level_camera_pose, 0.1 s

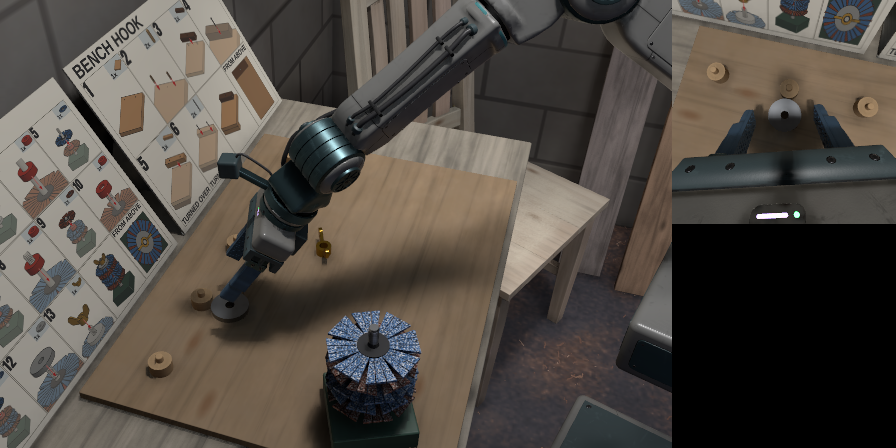R -130 684 709, -55 83 0, -1 -1 100, 68. Base. Camera 767, 0 65 76, 100 -1 0
R468671427445583500499499600068 B500500500

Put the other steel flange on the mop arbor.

R467672427
